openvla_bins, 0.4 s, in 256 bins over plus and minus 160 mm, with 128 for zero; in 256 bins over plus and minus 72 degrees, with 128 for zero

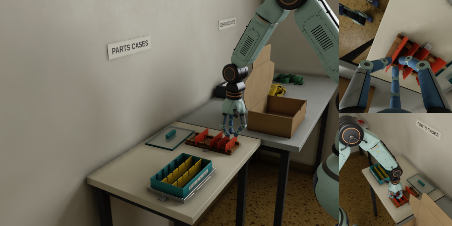R 252 80 1324, 1 93 36, -84 -19 51, 18, tips 0 -17 146, 15 9 147, -15 8 147. Base. Camera 626, -3 -93 -35

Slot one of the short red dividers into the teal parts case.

127 144 134 128 129 127 39 128 127 129 129 128 128 127 128 128 128 128 128
